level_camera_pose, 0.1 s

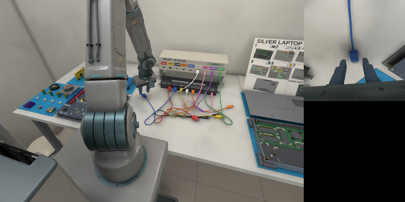R -58 509 692, -11 97 24, -90 0 -44, 34. Base. Camera 550, -2 64 77, 100 3 0
R486627423489597524410500456034 B500500500

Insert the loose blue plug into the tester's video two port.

R486632423488597523411499454034
